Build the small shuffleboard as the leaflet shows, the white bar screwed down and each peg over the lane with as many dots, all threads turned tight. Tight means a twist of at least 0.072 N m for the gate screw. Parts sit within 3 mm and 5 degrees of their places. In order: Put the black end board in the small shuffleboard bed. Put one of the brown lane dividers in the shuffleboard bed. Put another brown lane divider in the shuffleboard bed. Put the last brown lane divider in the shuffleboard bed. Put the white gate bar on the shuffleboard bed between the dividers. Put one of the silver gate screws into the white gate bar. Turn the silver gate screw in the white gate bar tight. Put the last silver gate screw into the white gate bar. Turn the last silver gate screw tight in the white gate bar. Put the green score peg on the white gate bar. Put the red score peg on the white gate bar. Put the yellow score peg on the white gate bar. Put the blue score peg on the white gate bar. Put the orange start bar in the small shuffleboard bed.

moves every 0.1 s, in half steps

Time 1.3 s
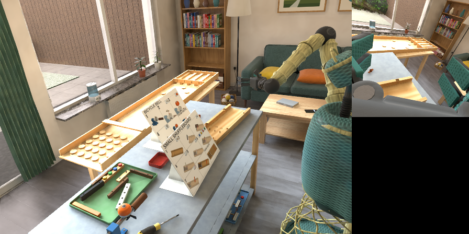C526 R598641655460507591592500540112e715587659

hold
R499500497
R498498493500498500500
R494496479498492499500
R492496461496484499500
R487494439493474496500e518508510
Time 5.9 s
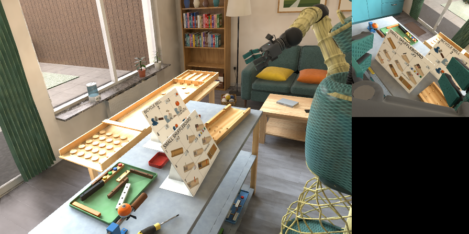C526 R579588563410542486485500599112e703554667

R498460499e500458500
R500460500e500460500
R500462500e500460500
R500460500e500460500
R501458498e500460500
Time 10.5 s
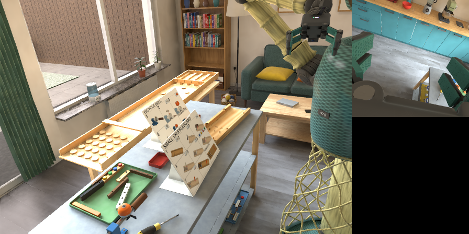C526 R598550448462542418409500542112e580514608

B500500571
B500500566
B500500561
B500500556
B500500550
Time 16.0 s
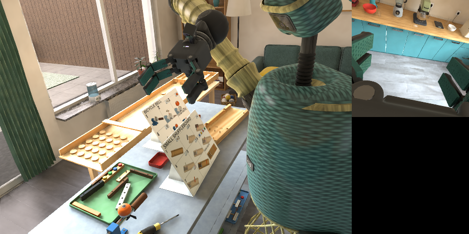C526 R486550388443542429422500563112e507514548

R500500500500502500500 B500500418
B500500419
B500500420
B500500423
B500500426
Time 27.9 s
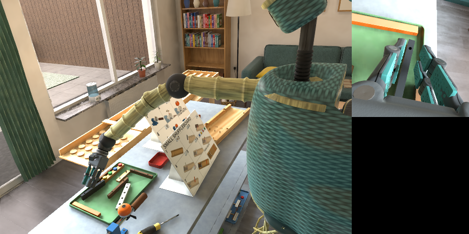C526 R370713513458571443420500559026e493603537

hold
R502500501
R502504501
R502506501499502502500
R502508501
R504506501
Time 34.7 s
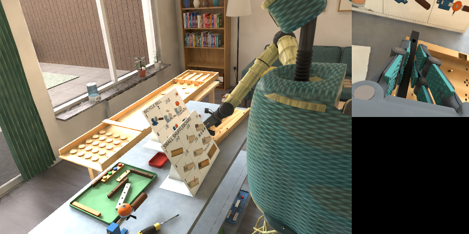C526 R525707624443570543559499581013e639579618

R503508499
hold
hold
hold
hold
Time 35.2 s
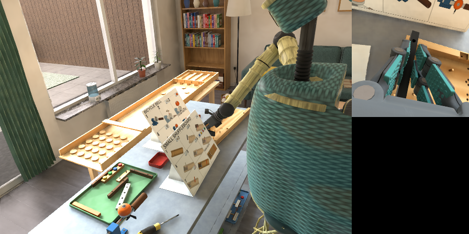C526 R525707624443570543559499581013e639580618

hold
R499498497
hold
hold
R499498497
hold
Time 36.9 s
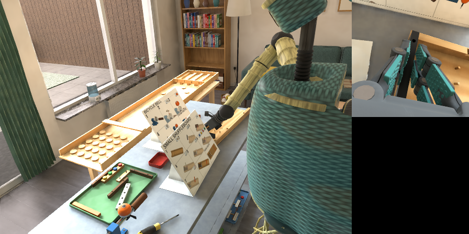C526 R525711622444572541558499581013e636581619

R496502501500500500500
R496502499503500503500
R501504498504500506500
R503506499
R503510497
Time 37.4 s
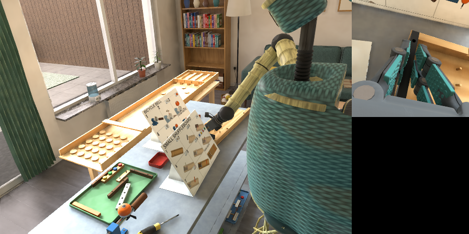C526 R525712623442570542558499581013e638584619

R499510497
R499510497
R501510498
R501510498
R501510498
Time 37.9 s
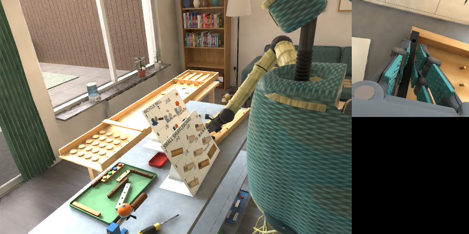C526 R525716622442570542559499581013e637587620

R501510498
R501512496
R501510498
R501508498
R501504498
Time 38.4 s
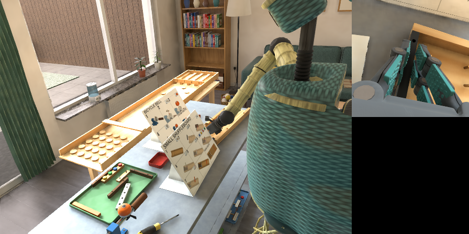C526 R525719622442570542558499581013e636589620

hold
hold
R501498498500500500510
R501498498500500500509
hold
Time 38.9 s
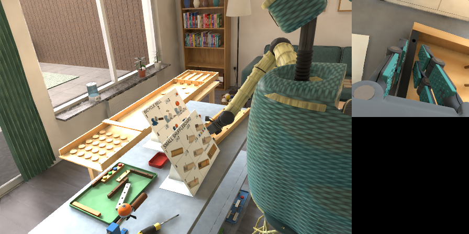C526 R525719622442570542558499581022e636589620

hold
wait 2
R501494498
R501490498
R499476497
R498460499
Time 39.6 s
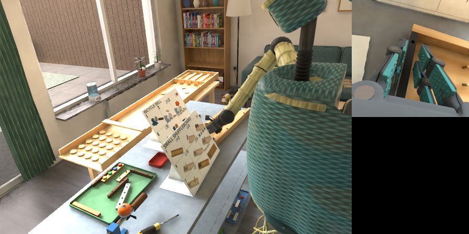C526 R525716622442570542558499581022e637588620

R497434501e542474487
R495412503499504497500e573490482
R489392509497506495500e578498480
R482382515496508492500e563494481
R473378518492512491500e522458484
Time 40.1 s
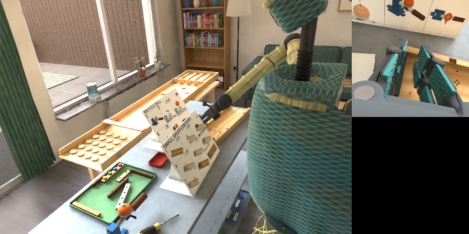C526 R523694624445572543561499579022e654584615

R464378520491514489500e475410485
R454378518490514486500e439378482
R442384508487514483500e417368476
R427398490487510483500
R412420468486502485500
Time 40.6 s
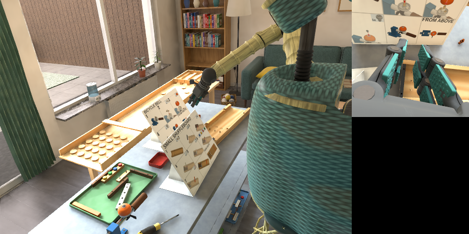C526 R509660627460583540570499571022e638555609

R404456440487492487500
R405492420491484490500
R408518408496482492500
R413532408497482495500
R415542406498484499500
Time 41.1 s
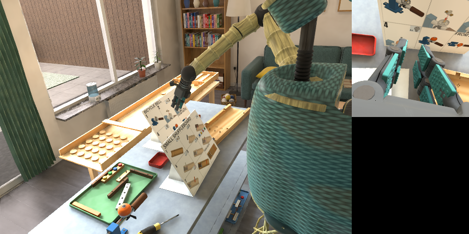C526 R484658606464589529560498580022e605542604

R419548409497488501500
R418552411498490499500
R417556415500492500500
R417560415499494502500
R417562420499494502500
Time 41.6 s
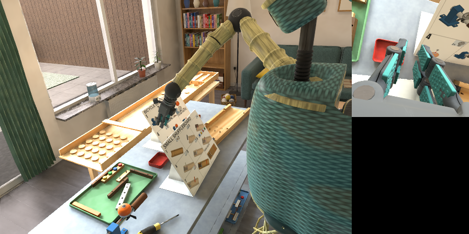C526 R461673581463590525554499584022e571546598

R418564424
R415566425499496502500
R415570427500494500500
R415572432
R419576435499496502500
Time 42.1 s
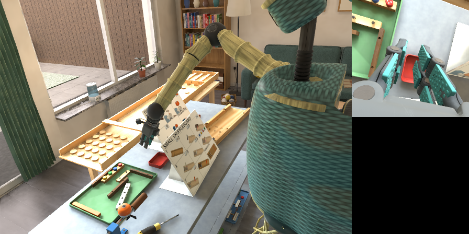C526 R438691561463590523550499587022e540560587

R425580441
R436580451500498500500
R453574465500498500500
R473560480
R489546494
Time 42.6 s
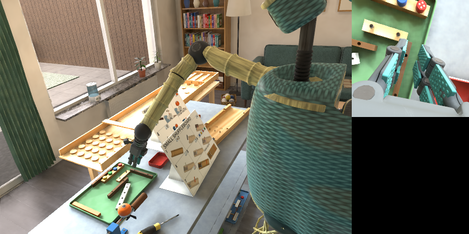C526 R422712548463591521549499587022e521578578

R497526501
R500512500
R500504500
hold
hold
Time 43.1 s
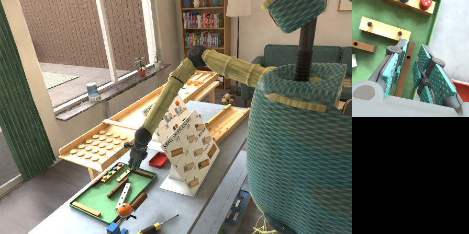C526 R422716548463590522548499587022e520581577

hold
hold
hold
R498504499
R497508501
R497510501
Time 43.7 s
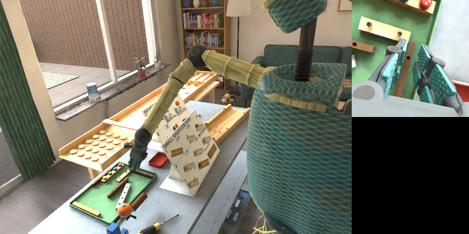C526 R422716548463590522548499587022e520582577

R500510500499500502500
R501510498
R501510498
R500512500
R500512500
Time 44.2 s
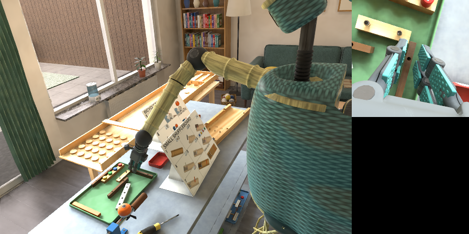C526 R422720548462590521549500587022e519584577

R501510498
R501508498
R500506500
hold
hold
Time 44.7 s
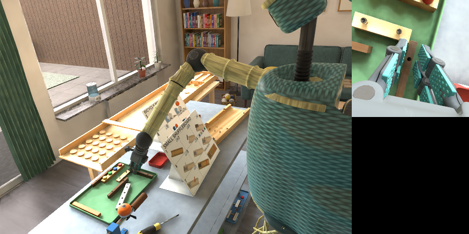C526 R422722549462590521549500587022e519586577

R501500498500500500478
hold
hold
hold
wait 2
R500496500
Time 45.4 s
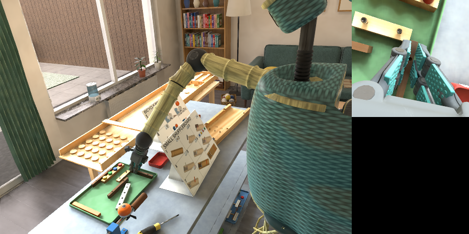C526 R422722548462590521549500587011e519586577

R500490500
R500476500
R502460501
R513440513499506497500
R528428529499516497500
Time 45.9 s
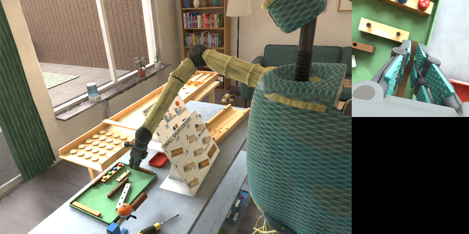C526 R422715549462590521549500587011e522579579

R549426550499526497500
R566432568497536495500
R577440579496542494500
R581448584497544495500e566450535
R581452584497544495500e567456533
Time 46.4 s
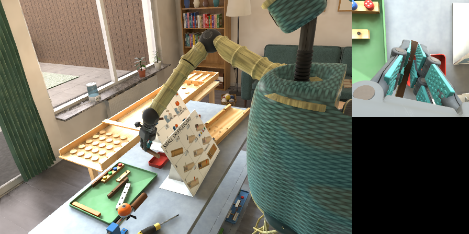C526 R440696568473592530575501566011e539564588

R581452584497544495500e573462535
R583456585496544494500e575466534
R585456587495544496500e579470535
R583456587497544497500e582474534
R583458587497544497500
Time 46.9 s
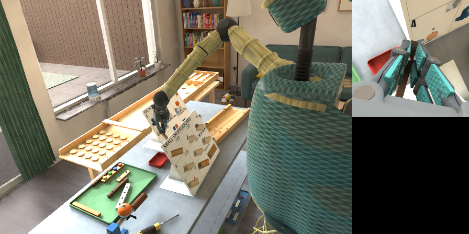C526 R463683591489594533595501530011e561555598

R582460589497546497500
R581462591497546497500
R581464591496544499500
R581466591496544499500
R581472591496546499500
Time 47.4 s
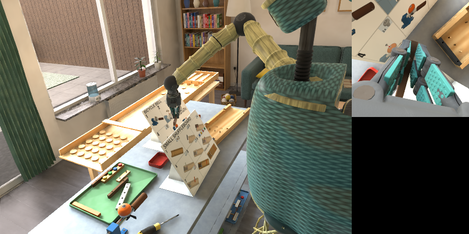C526 R485673616503595531599500489011e584551606

R583478591499546497500
R586488590501544498500
R591500587503540499500
R595520582505536497500
R598542573506530496500
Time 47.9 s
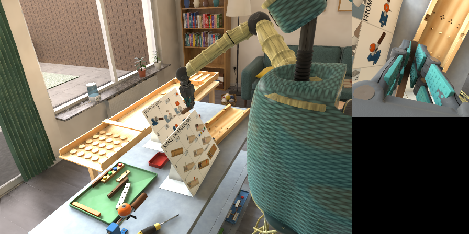C526 R510672640515595527588500452011e602554610

R594564559509520492500e539532517
R588580544511512493500
R578594532511508493500
R566600522511504493500
R549598512508500494500
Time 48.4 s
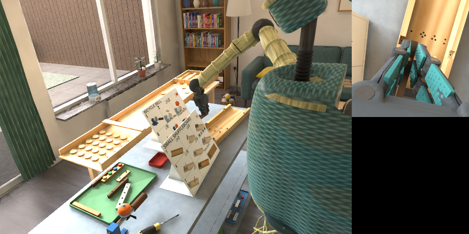C526 R532694653524591532581499441011e608563615

R534588505506498496500
R518566502
R506546500
R501526498
R499510497
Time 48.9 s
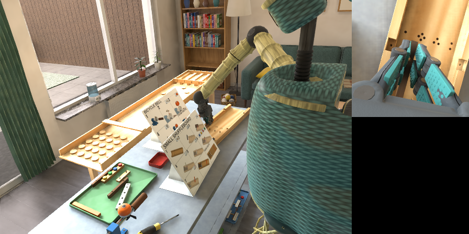C526 R537712654526590535581499442011e603571617

hold
R501500498
hold
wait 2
R499500497
R499502496
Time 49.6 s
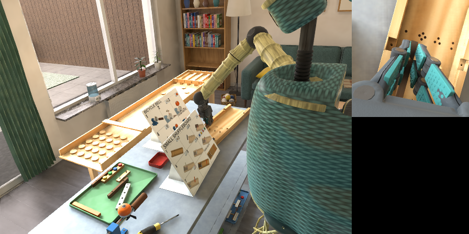C526 R537712654525590535582499442011e603572617

R501504496
R501506496499500502500
R501508496
R501508498
R498508499
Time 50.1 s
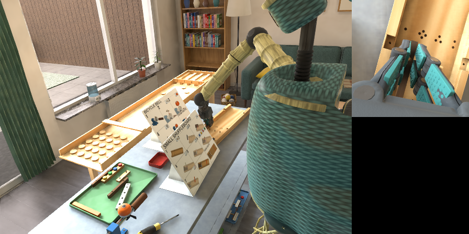C526 R538714653525591535582500442011e602573617

R498508499
R499508497
R501508498
R501510498
R501510498
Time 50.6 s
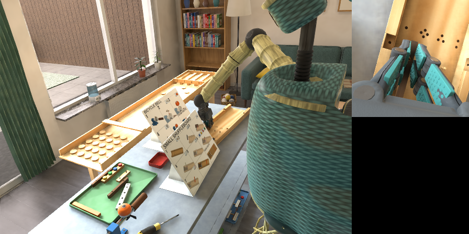C526 R537717653525591535582500442011e601574618

R499508497
R498508499
R500508500
R501508498
R501510498
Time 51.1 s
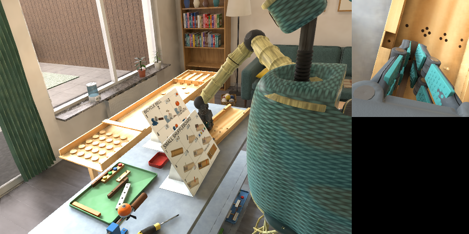C526 R537720653525591535582500442011e600576618

R500510500
hold
hold
R500502500500500500510
R500500500500500500508
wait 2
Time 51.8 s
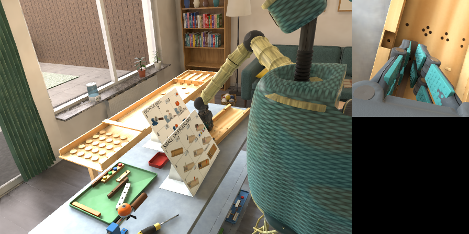C526 R537721653525590535582500442011e599577618

hold
hold
hold
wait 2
R499494497
R501488498
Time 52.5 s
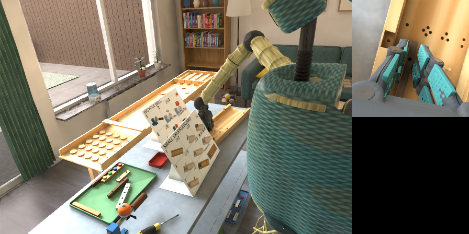C526 R537721653525590535582500442019e599576618

R501474498
R499458497500500500504
R493432496500496500500
R488410492500490500500
R475392485501478498500
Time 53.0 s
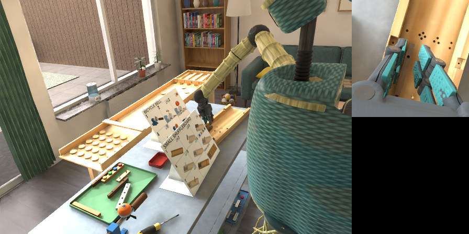C526 R536706652523590536584500445023e606568616

R461384477501466498500
R449386468503458499500
R443396462503452499500
R437406456505448497500
R431416449505444497500
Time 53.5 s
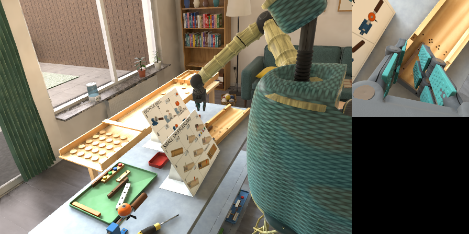C526 R524679645509589544598500478023e613551610

R427424442506442500500
R424432437506444500500
R424444432508444503500
R419452427509444503500
R419464420509444505500
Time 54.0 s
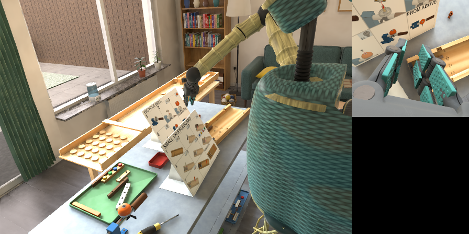C526 R502659626481585549593499537023e611541604

R417472415506444506500
R417482413506444506500
R416492411508444509500
R416502411507446511500
R416510411505446510500
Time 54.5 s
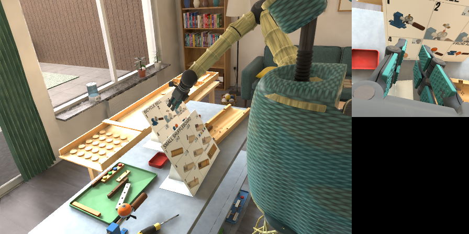C526 R479655601453579538562499579023e601539602

R419520409503444509500
R419526409501444509500
R420534410501444509500
R420538412501446511500
R419542414499446510500
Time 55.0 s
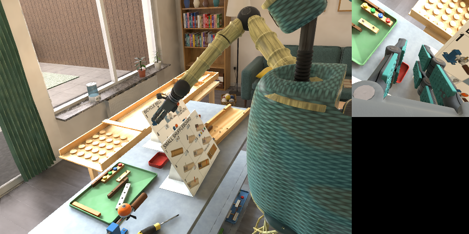C526 R456662577434574511515499599023e584546603

R423548415497446508500
R424550413497448508500
R422552413497448509500
R424552413496450507500
R424554413496450507500
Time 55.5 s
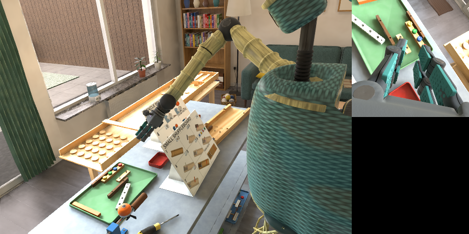C526 R435675553433570476466499594023e559556597

R424554411496452507500
R424556411496454505500
R424556411496454505500
R424558411494456506500e397572442
R427564415494460504500e405586445
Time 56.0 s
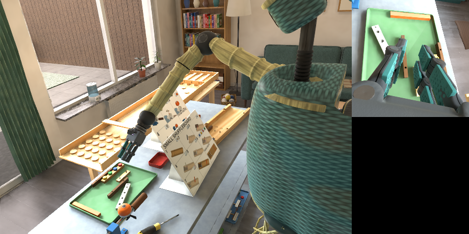C526 R414690528447566446428499570023e529569582

R434572421494462504500e407592437
R446576435495470503500e425594445
R459576453497480501500e444590458
R477564473499490502500e468570477
R492550491499496502500e484550490
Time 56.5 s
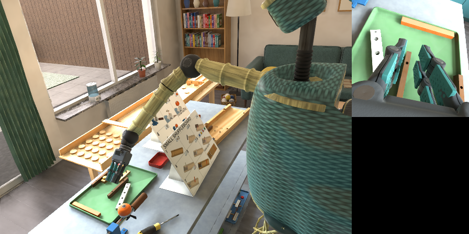C526 R401710512462563432413500549023e510592568

R498532499
R500514500
R500504500
hold
R500500500
hold
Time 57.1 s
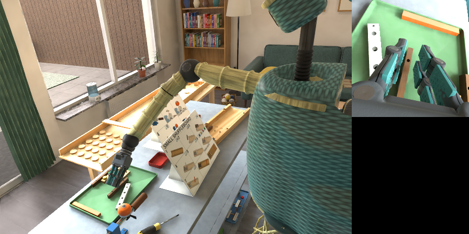C526 R401714512462563432413500549023e509596568

hold
R500504500
R499508502
R499510502501500503500
R499508502
R500508500
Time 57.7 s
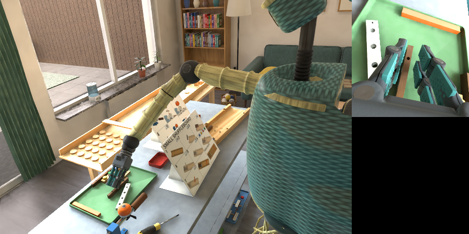C526 R401716512461562432413499549023e510598568

R500510500
R501512498
R500510500
R500510500
R500510500
